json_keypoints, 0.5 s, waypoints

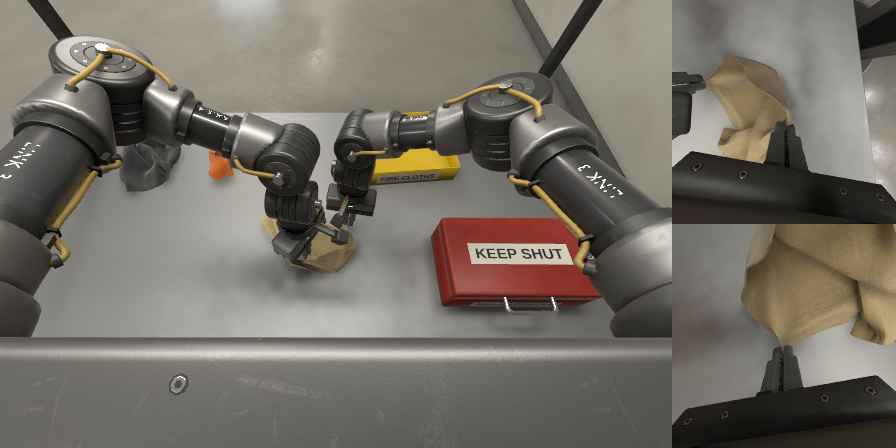R 510 -33 42, 1 2 -100, 17 99 2, 2. L 390 70 110, 0 0 -100, -83 56 0, 2. Base. Head 0 61. Camera 116 0 733, 48 0 -87, 0 -100 0
{"right": {"points": [509.4, -35.5, 161.5, 508.2, -43.9, 41.3, 511.9, -21.9, 41.8]}, "left": {"points": [389.9, 70.4, 230.4, 380.5, 76.2, 110.4, 399.0, 63.8, 110.4]}, "base": [0.0, 0.0, 0.000], "head": [0.001, 1.065]}

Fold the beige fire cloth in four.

{"right": {"points": [498.3, -44.9, 213.8, 495.8, -53.1, 93.7, 504.4, -35.1, 94.0]}, "left": {"points": [394.6, 105.9, 257.9, 385.3, 110.1, 137.7, 407.6, 100.3, 138.1]}, "base": [0.1, 0.0, 0.000]}
